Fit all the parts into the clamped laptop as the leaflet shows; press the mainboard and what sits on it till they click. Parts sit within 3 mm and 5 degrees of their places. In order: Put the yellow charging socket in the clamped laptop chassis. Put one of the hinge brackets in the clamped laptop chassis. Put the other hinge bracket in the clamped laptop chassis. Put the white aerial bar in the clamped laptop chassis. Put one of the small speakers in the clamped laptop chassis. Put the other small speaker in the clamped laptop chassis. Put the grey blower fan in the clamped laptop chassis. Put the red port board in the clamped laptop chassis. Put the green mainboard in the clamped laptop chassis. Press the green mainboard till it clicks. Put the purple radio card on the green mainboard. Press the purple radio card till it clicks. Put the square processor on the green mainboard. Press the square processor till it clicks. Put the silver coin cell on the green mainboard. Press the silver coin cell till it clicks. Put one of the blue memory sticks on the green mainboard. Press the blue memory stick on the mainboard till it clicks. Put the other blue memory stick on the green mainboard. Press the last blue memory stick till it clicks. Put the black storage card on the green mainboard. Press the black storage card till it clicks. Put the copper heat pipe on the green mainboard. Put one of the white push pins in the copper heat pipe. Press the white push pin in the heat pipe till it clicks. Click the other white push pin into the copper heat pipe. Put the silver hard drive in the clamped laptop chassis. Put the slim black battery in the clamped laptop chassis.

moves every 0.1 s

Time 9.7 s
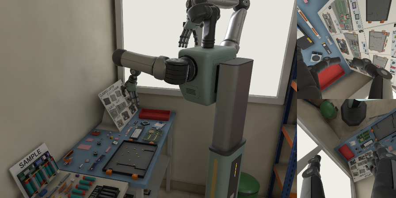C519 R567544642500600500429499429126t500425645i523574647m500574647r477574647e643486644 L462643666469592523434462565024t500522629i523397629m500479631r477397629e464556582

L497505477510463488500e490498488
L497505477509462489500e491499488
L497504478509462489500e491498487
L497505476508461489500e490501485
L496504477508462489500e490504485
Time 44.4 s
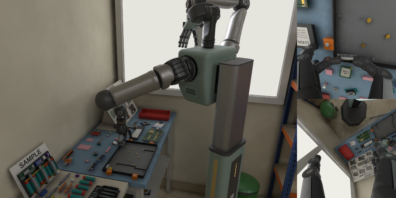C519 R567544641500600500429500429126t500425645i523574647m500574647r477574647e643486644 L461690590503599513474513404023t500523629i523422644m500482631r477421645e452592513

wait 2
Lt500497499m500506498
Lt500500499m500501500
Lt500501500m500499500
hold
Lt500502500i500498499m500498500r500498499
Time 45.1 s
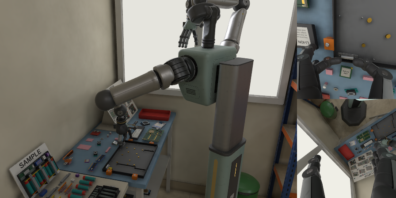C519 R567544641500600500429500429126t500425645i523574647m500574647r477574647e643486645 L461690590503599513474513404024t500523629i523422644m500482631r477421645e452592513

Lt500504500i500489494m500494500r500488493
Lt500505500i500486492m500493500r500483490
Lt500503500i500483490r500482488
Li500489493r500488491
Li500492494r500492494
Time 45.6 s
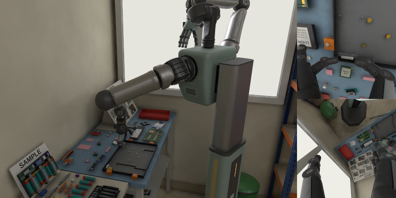C519 R567544641500600500429500429126t500425645i523574647m500574647r477574647e643486644 L461690590503599513474513404035t500527629i523404634m500474631r477402633e452592513

Li500494495
Lr500497498
L501498499
L501496499
L501493500r500499499
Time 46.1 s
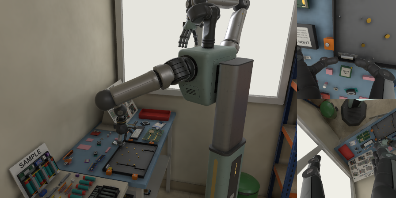C519 R567544641500600500429500429126t500425645i523574647m500574647r477574647e643486644 L461690590503599513474513404036t500528629i523398630m500474631r477399630e452592512

L501491500
L500491499
hold
L501498500
hold
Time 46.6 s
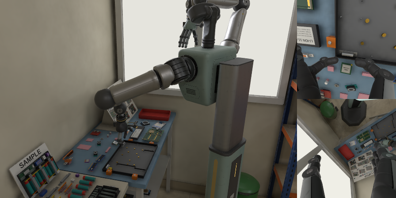C519 R567544641500600500429500429126t500425645i523574647m500574647r477574647e643486644 L461687590503599513474513404036t500528629i523398630m500474631r477399630e452591512

hold
L502498510499505501500t500496500m500504500r500499499
L504497520499511501500t500495500m500505500
L506498531499523502500m500505500
L507501537499533502500t500497500m500505500
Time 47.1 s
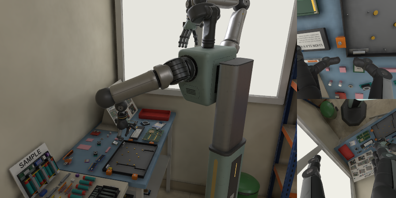C519 R567544641500600500429500429126t500425645i523574647m500574647r477574647e643486644 L463686600504599511451511414027t500524629i523398630m500479631r477399631e451592521

L507501540498538502500t500497500m500504500r500498498e500499550
L507500539498539502500
L507500540499539501500t500497500
L507500540499539500500t500500499m500503499r500498498
L507500540499540500500t500498498i500504503m500506497r500501500
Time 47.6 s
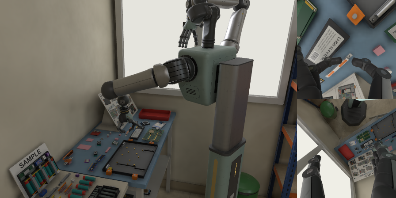C519 R567544642500600500429500429126t500425645i523574647m500574647r477574647e643486645 L466687622508600503405509469020t500521629i523398630m500483630r477400632e453591549

L507501539500539500500t500498500i500499500m500500499r500497498
L506501535500535499500m500498501r500497498
L505501530500530499500r500497498
L504503523501521499500r500497497
L503504515501512499500
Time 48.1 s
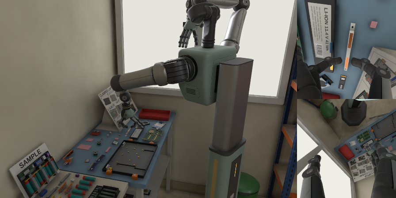C519 R567544642500600500429499429126t500425645i523574647m500574647r477574647e643486644 L468689639510599498403510522019t500519629i523398629m500483631r477400631e462589572

L502503506
Lr500496497
L500500498500500501500
Lr500498498
hold
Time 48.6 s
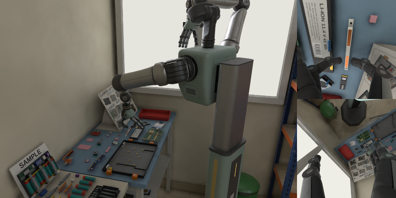C519 R567544642500600500429499429126t500425645i523574647m500574647r477574647e643486645 L468689640510599498404510524018t500519629i523398629m500483631r477397629e464589574

L500503498
L500507498500501500500
L500507498
L501505499
hold
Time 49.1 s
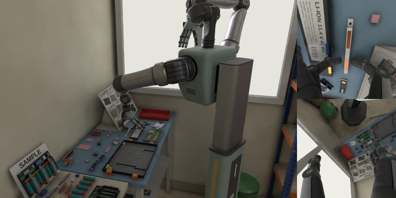C519 R567544642500600500429499429126t500425645i523574647m500574647r477574647e643486645 L468693639510599497404510525018t500519629i523398629m500483631r477398629e464590575

L500500499
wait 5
L500499498
hold
hold
hold
Lt500496500m500504500
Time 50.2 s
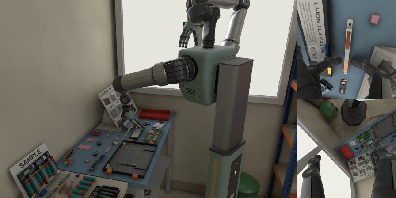C519 R567544642500600500429499429126t500425645i523574647m500574647r477574647e643486645 L468693639510599498404510525018t500519629i523398629m500483631r477398629e464590574

Lt500495500m500505500
Lt500495500m500505500
Lt500496500m500505500
Lt500497500m500505500
Lt500497500m500505500
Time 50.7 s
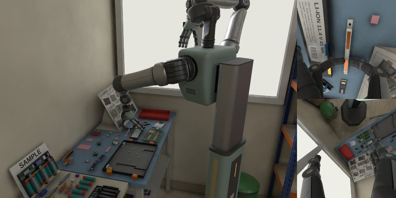C519 R567544642500600500429499429126t500425645i523574647m500574647r477574647e643486645 L468693639510599498404510525005t500513629i523398629m500490631r477398629e464590574

Lt500496500m500505500
Lt500500499m500501499
Lt500498498i500502502m500505497r500502502
Lt500498497i500505504m500506496r500506505
L501498499t500496498i500506505m500507496
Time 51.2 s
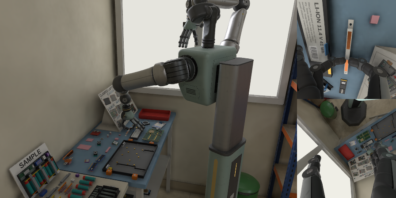C519 R567544642500600500429499429126t500425645i523574647m500574647r477574647e643486645 L468693639510599498404510525004t500513629i523401632m500491631r477401632e464590574

L501496499t500496498i500506505m500508496r500506505
L500492499t500495497i500506505m500508495r500506505
L500488499t500494497i500507505m500509495r500507505
L500485499t500493496i500507505m500510494
L501482498i500507504
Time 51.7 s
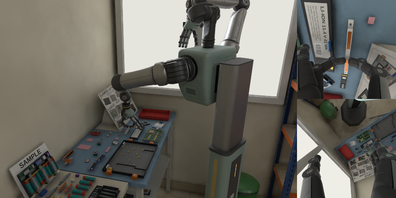C519 R567544642500600500429499429126t500425645i523574647m500574647r477574647e643486645 L468687639510599498404510525004t500513629i523410639m500491631r477410639e463588573

L501484499i500507504r500505503
L500491499i500506503r500506503
Li500506503r500506503
L501499499i500505503r500505503
Li500505502r500505503
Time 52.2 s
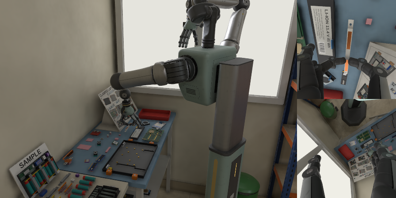C519 R567544642500600500429499429126t500425645i523574647m500574647r477574647e643486645 L468684639510599498404510525004t500513629i523419644m500491631r477417643e462586573

hold
L500499498500499500500
L499497491500495501500e494495492
L497495482500490502500e488492484
L495495473499479503500e485495475
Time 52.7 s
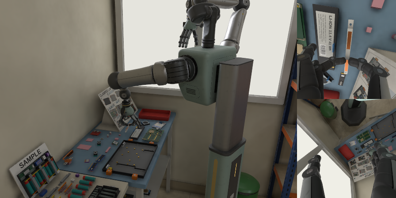C519 R567544642500600500429499429126t500425645i523574647m500574647r477574647e643486645 L467683634508600498401508514004t500513629i523422645m500491631r477420645e459584569

L494497467499469504500e484500469
L494499465499464504500e485502466
L493499465500463505500e486497467
L494499465500463505500e489498468
L494499464500463504500e491501466
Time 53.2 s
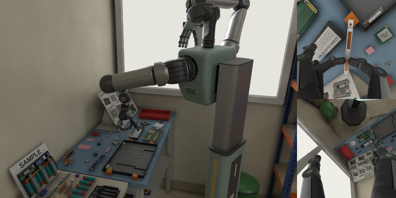C519 R567544642500600500429499429126t500425645i523574647m500574647r477574647e643486644 L463683616500600500414500449004t500513629i523422645m500491631r477420645e451584551

L494499465501463504500e493503466
L494500465502463504500e494503465
L495499466503463504500e496504465
L495499465503463503500e497502465
L494499466504464503500e499501466
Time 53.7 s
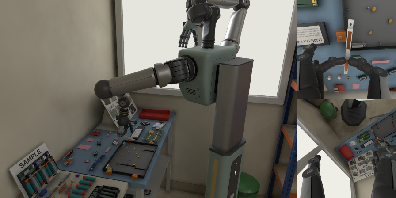C519 R567544641500600500429499429126t500425645i523574647m500574647r477574647e643486645 L460683597492600503466500406004t500513629i523422645m500491631r477420645e449585531

L494500465504463503500e500500465
L494499465505463503500e501497464
L495499466505464503500
L495499466506463503500
L495499466507463503500
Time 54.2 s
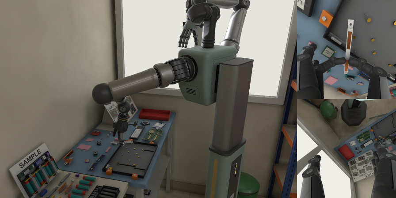C519 R567544641500600500429499429126t500425645i523574647m500574647r477574647e643486645 L457683578484599505534510406004t500513629i523422645m500491631r477420645e450584511

L494499465507464503500
L494499465508464502500
L495500466509464502500
L495501467509465502500
L496506472509468502500
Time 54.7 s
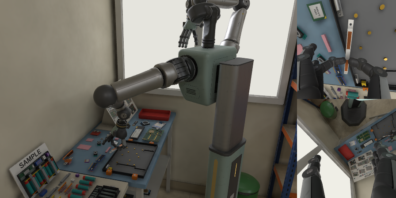C519 R567544641500600500429499429126t500425645i523574647m500574647r477574647e643486645 L453683560476597507583524450004t500513629i523422645m500491631r477420645e456580491

L497511479508471502500
L499514488505481501500
L501514496503490500500
L501508500502496500500
hold
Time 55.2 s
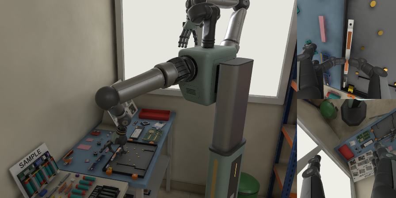C519 R566544642500600500429500429126t500425645i523574647m500574647r477574647e642486645 L452690556473596508593528475004t500513629i523422645m500491631r477420645e459580486

hold
L502499500
hold
hold
L502499501
hold
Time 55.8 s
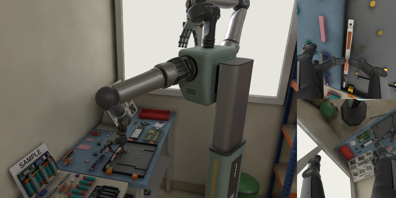C519 R567544641500600500429500429126t500425645i523574647m500574647r477574647e643486645 L453690556473596508593528474004t500513629i523422645m500491631r477420645e459581486

hold
L501499500
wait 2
L501502500500500501500
L502504500
L502504500
L501503500501500500500
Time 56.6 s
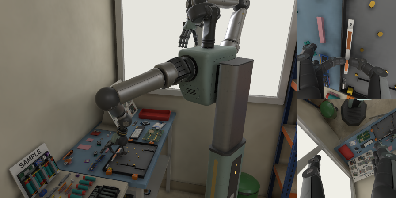C519 R567544641500600500429500429126t500425645i523574647m500574647r477574647e643486645 L453691556473596508592529474004t500513629i523422645m500491631r477420645e459581487

hold
hold
hold
Lt500497498m500505497
Lt500499500m500501500
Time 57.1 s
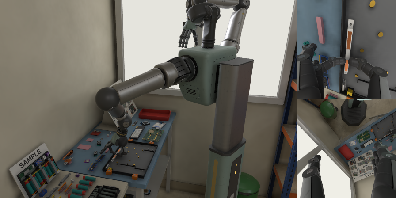C519 R567544641500600500429500429126t500425645i523574647m500574647r477574647e643486645 L453692556473596508592529475004t500513629i523422645m500491631r477420645e459581487

Lt500501500m500499500
hold
Lt500502500m500498500
Lt500502500m500498500
Lt500505500i500498499m500493500r500498499
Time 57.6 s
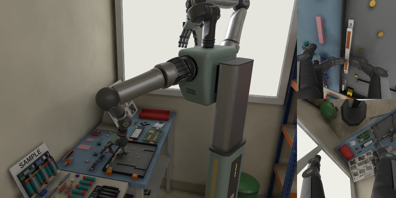C519 R567544641500600500429500429126t500425645i523574647m500574647r477574647e643486645 L453692556473596508592529475007t500515630i523422645m500490630r477420645e459581487

Li500488494m500491500r500488493
Lt500502499i500483491m500491500r500483489
Li500486492r500484489
L501498500i500488491m500499500r500489491
L501496500m500501500r500492494
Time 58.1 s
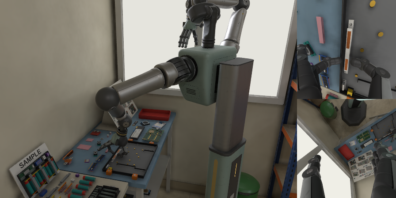C519 R567544641500600500429500429126t500425645i523574647m500574647r477574647e643486645 L453691556473596508592529475018t500518629i523403634m500481630r477402632e459581486

L501493500i500494494m500503500
L501490500i500496497
L502491500
hold
Lr500499499
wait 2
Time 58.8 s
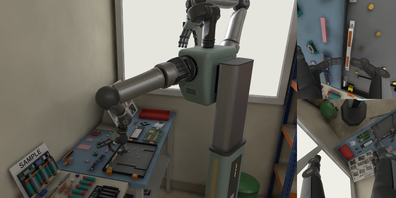C519 R567544641500600500429500429126t500425645i523574647m500574647r477574647e643486645 L453688556473596508592529475016t500518629i523398629m500484630r477398630e459580486

L493497502499504500500t500504500m500496500
L484495504497510499500t500508500m500492500
L477496506495520497500t500511501m500490500
L473498507494528496500t500510501m500491500
L472499507494532496500
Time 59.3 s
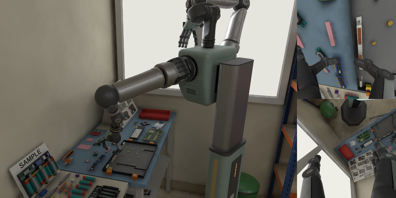C519 R567544641500600500429500429126t500425645i523574647m500574647r477574647e643486645 L443687558479597509583523449034t500527629i523398629m500475630r477399630e458579487

L472499508495533496500
L472499508496533496500t500501499
L472499507496533496500e492498516
L473499508497532496500e492500518
L475500507498529496500e493502518
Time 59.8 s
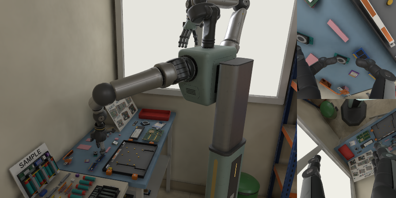C519 R567544641500600500429500429126t500425645i523574647m500574647r477574647e643486645 L429687562491599510544513411040t500530628i523398629m500472630r477399630e455579494

L482504504499522497500
L489506503500512499500
L496504501500505500500
hold
hold
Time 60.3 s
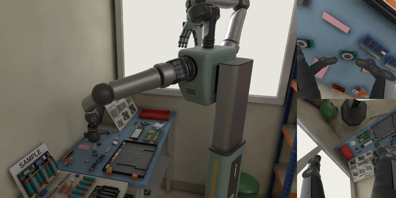C519 R567544641500600500429500429126t500425645i523574647m500574647r477574647e643486644 L422689564498599511518511402040t500530628i523398629m500472630r477399630e453580499

hold
L502503500
L502507500
L502507499
L501505499
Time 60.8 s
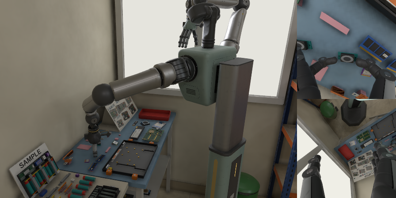C519 R567544641500600500429500429126t500425645i523574647m500574647r477574647e643486645 L422691564498599511519511402040t500530628i523398629m500472630r477399630e453581499

L501502500
hold
hold
Lt500497500m500501500
Lt500494500m500505500
hold
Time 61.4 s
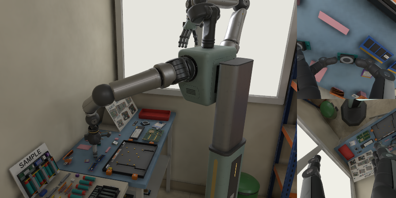C519 R567544641500600500429500429126t500425645i523574647m500574647r477574647e643486645 L422693564498599511519511402038t500529628i523398629m500472630r477399630e453582500

Lm500505500
Lm500505500
Lt500498500m500505500
Lt500498500m500505500
Lt500501500m500501500
Lt500499499i500501501m500504498r500501500
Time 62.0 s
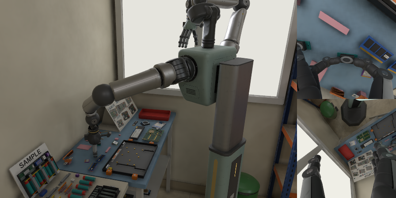C519 R567544641500600500429500429126t500425645i523574647m500574647r477574647e643486645 L422692564498599511519511402027t500524629i523398629m500479631r477399630e453582500

Lt500497498i500505504m500508496r500504503
Lt500495498i500507506m500509496r500506505
L501497500t500494498i500506505m500510496r500506504
L501494500i500506505r500504503
L501490500i500506505r500503502
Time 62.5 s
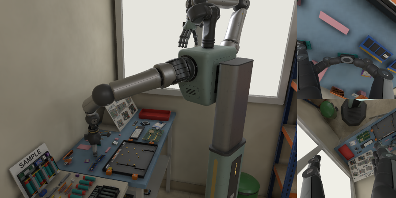C519 R567544641500600500429500429126t500425645i523574647m500574647r477574647e643486645 L422692564498599511519511402026t500524629i523405636m500480631r477410639e453581499

L501486500i500506504
L501482500
L501481500i500504502r500499499
L502487500i500505503m500510495
Li500505503
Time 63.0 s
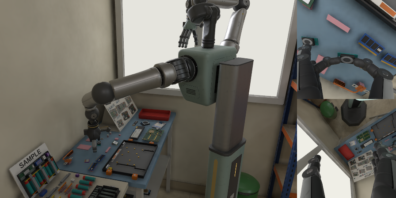C519 R567544641500600500429500429126t500425645i523574647m500574647r477574647e643486645 L422684564497599511519511402026t500524629i523413641m500480631r477415642e453578497

Li500505503
hold
B500500501
B497498511
B493496529
